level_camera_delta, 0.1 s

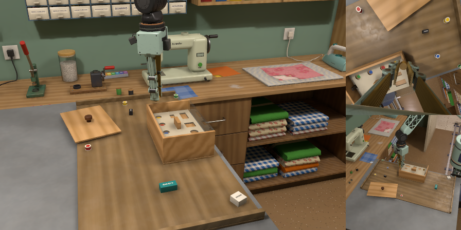R -66 467 1159, 2 100 1, 24 -1 97, 25. Camera 622, 0 44 90, 100 0 0

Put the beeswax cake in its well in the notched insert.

R547501449498485497496
